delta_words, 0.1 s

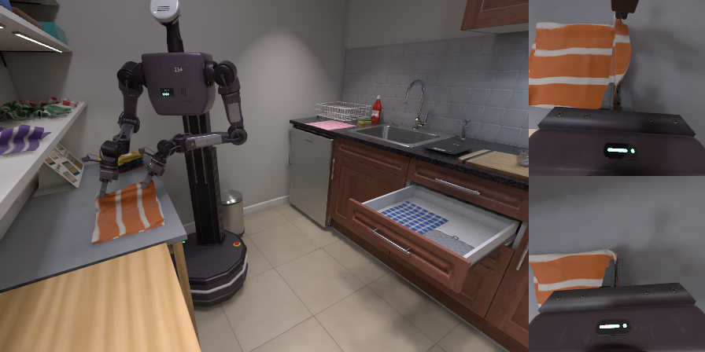R -727 501 1002, -29 91 -29, -49 12 87, 3. L -578 500 1086, -50 77 -39, -48 13 87, 9. Base. Camera 1356, -1 39 92, 100 2 0

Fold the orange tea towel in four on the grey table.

R right 8 up 14 near 18 tipaway 1 cw 1 tipleft 1 close 2 L right 9 up 14 near 18 tipaway 1 tipleft 1 close 4 B500500500
